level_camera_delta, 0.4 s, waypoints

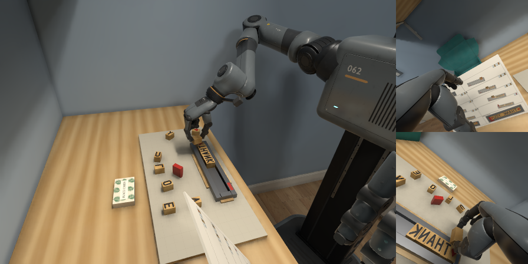R 12 425 650, 0 100 1, -97 0 -24, 13, tips 16 25 123, 25 66 125, 6 44 67, -13 40 59. L 191 169 139, 0 100 0, 86 0 51, 96, tips 17 13 122, 29 -106 123, 6 -107 125, -18 -107 121. Base. Camera 509, 2 53 85, 100 -4 0

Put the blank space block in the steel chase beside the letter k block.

R515500472500507499487t502510498i499490498m500501497r500501499 L500500500 B500500500
